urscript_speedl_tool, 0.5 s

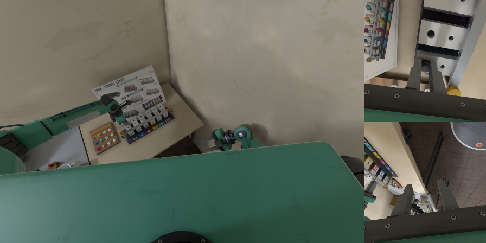R 131 641 212, -67 74 -3, 48 41 -77, 44. L -384 721 395, 0 100 1, 56 0 -83, 14. Base. Head -6 61. Camera 827, 0 87 49, 100 0 0

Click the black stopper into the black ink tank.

speedl(in_tool([0.000, 0.001, -0.001, 0.00, 0.00, 0.00]), a=5) # right
rq_move(154) # right
speedl(in_tool([0.000, -0.003, -0.006, 0.00, 0.00, 0.00]), a=5) # left
rq_move(255) # left
set_base([0.000, 0.000, 0.000])
set_head([0.00, 0.00])
